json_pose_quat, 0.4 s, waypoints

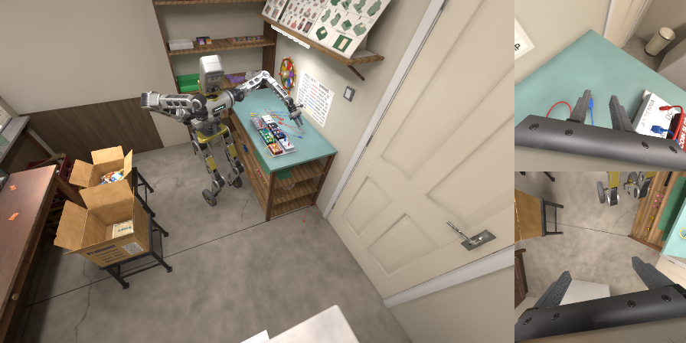R 371 -283 1192, 0 0 -100, 0 100 0, 110. L 461 546 932, 69 3 -72, 5 -100 0, 35. Base. Camera 1194 -724 1882, -47 49 -73, 71 71 2
{"right": {"position": [0.371, -0.283, 1.192], "rotation": [0.000, 0.000, 1.000, 0.001], "gripper": 0.110}, "left": {"position": [0.461, 0.546, 0.932], "rotation": [0.008, -0.927, -0.024, -0.375], "gripper": 0.035}, "base": [0.000, 0.000, 0.000]}

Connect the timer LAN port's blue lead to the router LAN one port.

{"right": {"position": [0.371, -0.282, 1.192]}, "left": {"position": [0.472, 0.556, 0.847], "rotation": [0.022, -0.904, -0.048, -0.423]}}
